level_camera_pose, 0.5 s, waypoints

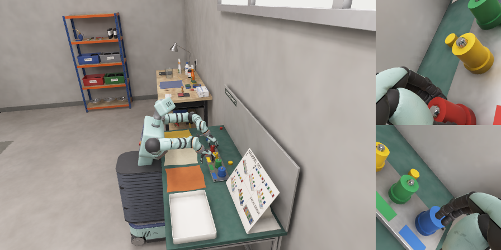R 90 1000 1413, 0 100 0, 98 -1 21, 64, tips 13 1 105, 18 78 105, 3 77 105. L 153 1074 1706, 2 100 2, -91 1 42, 26, tips 12 -18 105, 18 -57 105, 3 -58 105. Base. Camera 1131, -2 45 89, 100 4 0
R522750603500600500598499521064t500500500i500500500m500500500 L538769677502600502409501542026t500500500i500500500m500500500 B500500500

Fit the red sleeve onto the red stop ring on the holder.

R522750603500600500598499521065t500499500 L538769677502600502409501542011t501490498i500506499m500504499
